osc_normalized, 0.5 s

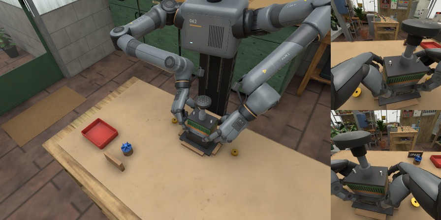R 545 115 945, 13 61 -78, 95 -29 -7, 44, tips 16 5 123, 27 88 125, 6 44 75, -13 40 66. L 560 199 943, -7 -60 -79, -100 3 7, 44, tips 17 -5 124, 27 -87 125, 6 -43 75, -13 -40 66. Base. Camera 1035 326 1575, -58 -39 -72, -48 87 -8

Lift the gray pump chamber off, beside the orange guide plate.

[0.013, 0.003, -0.007, 0.000, 0.000, 0.028, 0.57, 0.000, 0.035, 0.000, -0.004, -0.050, 0.000, 0.000, 0.000, 0.000, 0.000, 0.000, 0.000, 0.002, -0.012, 0.005, 0.000, 0.001, 0.014, 0.23, 0.000, -0.016, 0.000, -0.005, 0.036, 0.000, 0.000, 0.000, 0.000, 0.000, 0.000, 0.000, 0.000, 0.000, 0.000]
